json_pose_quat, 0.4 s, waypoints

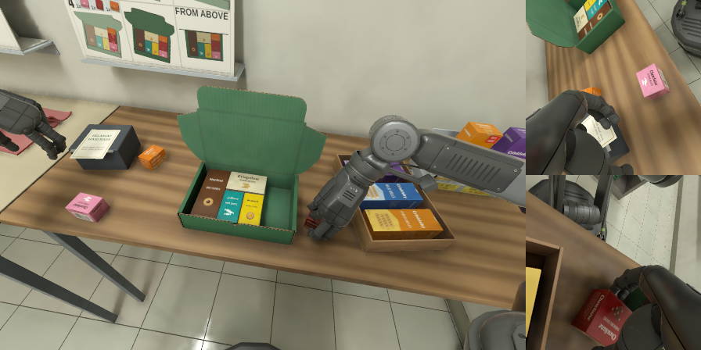R 350 -286 37, 39 -1 -92, -60 76 -26, 71, tips 15 4 125, 24 90 125, 7 90 126, -10 40 65, -21 38 58. L 650 265 134, 25 16 -96, 27 94 22, 55, tips 15 -12 125, 24 -82 125, 7 -82 125, -10 -41 66, -22 -39 59. Base. Head -22 39. Camera 152 -33 466, 62 -29 -73, -36 -93 6
{"right": {"position": [0.350, -0.286, 0.037], "rotation": [0.188, -0.342, 0.918, -0.073], "gripper": 0.071, "thumb": [0.015, 0.004, 0.125], "index": [0.024, 0.090, 0.125], "middle": [0.007, 0.090, 0.126], "ring": [-0.010, 0.040, 0.065], "little": [-0.021, 0.038, 0.058]}, "left": {"position": [0.650, 0.265, 0.134], "rotation": [0.111, 0.150, 0.978, 0.097], "gripper": 0.055, "thumb": [0.015, -0.012, 0.125], "index": [0.024, -0.082, 0.125], "middle": [0.007, -0.082, 0.125], "ring": [-0.010, -0.041, 0.066], "little": [-0.022, -0.039, 0.059]}, "base": [0.000, 0.000, 0.000], "head": [-0.378, 0.675]}

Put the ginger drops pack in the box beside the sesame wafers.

{"right": {"position": [0.350, -0.285, 0.048], "rotation": [0.187, -0.340, 0.919, -0.073], "index": [0.024, 0.090, 0.126], "ring": [-0.010, 0.041, 0.065], "little": [-0.021, 0.038, 0.059]}, "left": {"index": [0.024, -0.081, 0.125], "middle": [0.007, -0.081, 0.125], "ring": [-0.010, -0.041, 0.065], "little": [-0.021, -0.039, 0.059]}}
